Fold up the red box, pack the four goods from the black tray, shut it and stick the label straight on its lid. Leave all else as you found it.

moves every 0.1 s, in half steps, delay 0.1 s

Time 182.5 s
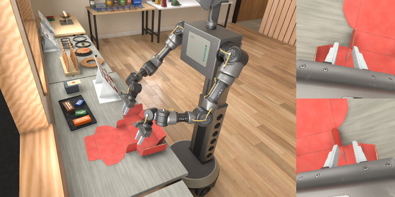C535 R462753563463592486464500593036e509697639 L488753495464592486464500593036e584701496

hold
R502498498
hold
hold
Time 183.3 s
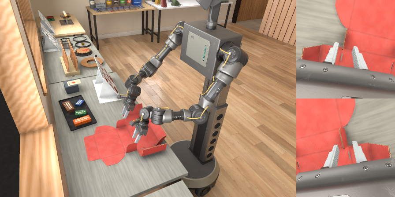C535 R462755558465593487464499593036e508696631 L485755499465593487464500593036e578699499

hold
hold
hold
R488530494502500488500 L488530494504500488500
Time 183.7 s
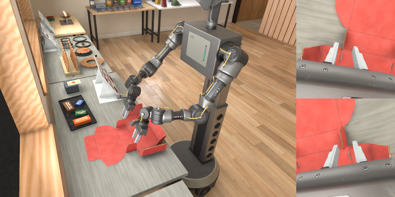C535 R462755558465593487464499593036e508695631 L485755499465593487464500593036e578699499

R478556489507500476476 L480558489509500476476
R474564489509500472500 L476564489509498472500
R480558491509500474500 L480558491509498474500
R490538496507500482500 L490538496507500482500
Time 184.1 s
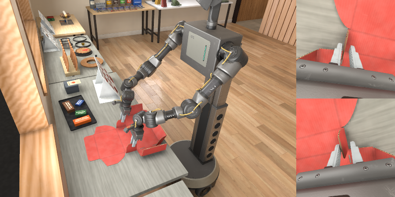C535 R458765556480598492464500593018e505690622 L481765497480598492463500593013e566691502

R500514500 L502516500
R504500502
R502498502500500502488 L504498502500500500488
R500500500
